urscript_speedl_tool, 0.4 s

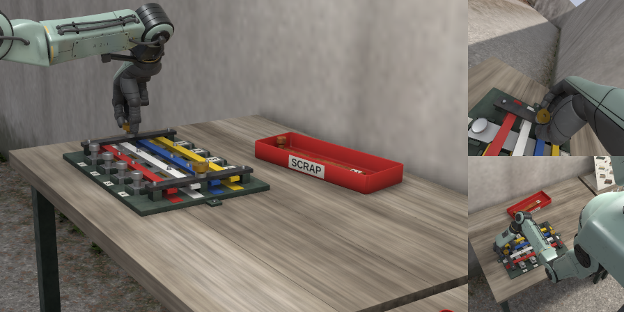R -227 440 1651, 0 100 0, -40 1 92, 40, tips 19 26 148, 31 86 150, 8 86 150, -13 50 76. Base. Camera 501, 0 30 95, 100 -1 0

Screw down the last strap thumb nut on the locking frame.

speedl(in_tool([-0.048, -0.033, -0.001, 0.00, 0.00, 0.00]), a=5)
rq_move(165)
set_thumb([0.000, 0.000, 0.000])
set_index([0.000, 0.000, 0.000])
set_middle([0.000, 0.000, 0.000])
set_ring([0.000, -0.002, 0.003])
set_base([0.000, 0.000, 0.000])
